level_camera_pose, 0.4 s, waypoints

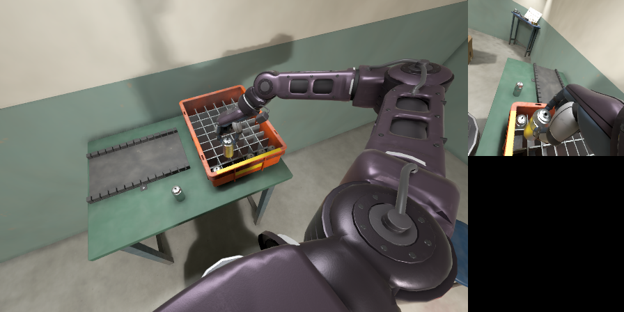R -20 456 362, -4 97 -24, -99 0 15, 17, tips 12 19 104, 12 59 105, 6 37 53, -9 35 47, -18 35 43. Base. Head -33 56. Camera 663, 0 83 56, 100 0 0
R495614340496597476401500515017t500500500i500500500m500500500r500500500l500500500 B500500500 E500500

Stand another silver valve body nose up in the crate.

R505622343496597476401500517002t502521494i503480493 E501500
